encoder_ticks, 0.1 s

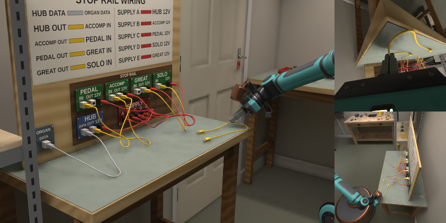R joints 72 -12 127 57 59 -99, 364 -423 893, 77 -3 -64, 4 100 0, 2. Base. Camera 869 1135 1374, -13 -95 -27, -99 14 1
2872,1910,3497,2697,2724,925,2,0,0,2048

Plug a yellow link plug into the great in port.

2883,1920,3505,2702,2721,902,0,0,0,2048
